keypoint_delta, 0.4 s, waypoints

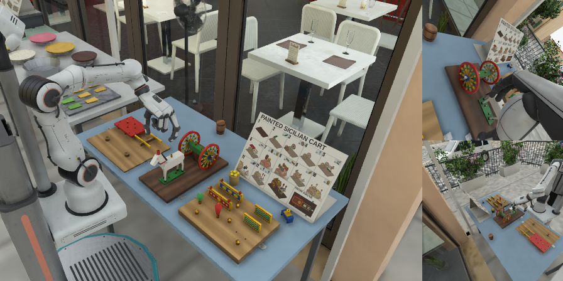R -194 886 1264, -8 98 -16, 96 3 -29, 89, tips 21 11 176, 34 122 178, 9 122 178, -14 57 94, -31 56 84. Base. Camera 1048, 2 59 81, 100 -3 0

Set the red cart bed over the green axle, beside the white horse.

R444500580503500468518504563t500500500m500500500r500500500l500500500 B500500500
